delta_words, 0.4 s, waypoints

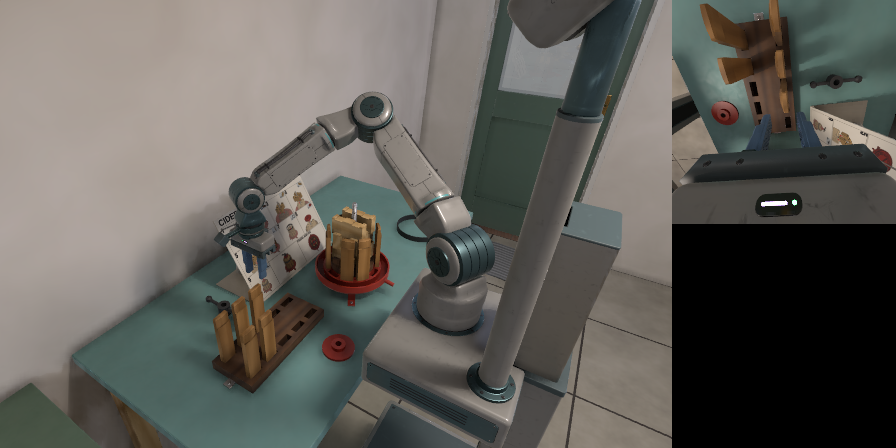R -202 666 837, 1 100 0, -83 0 55, 36. Base. Camera 894, 1 53 85, 100 -1 0

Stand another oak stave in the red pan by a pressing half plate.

R left 8 down 19 near 5 ccw 1 B500500500
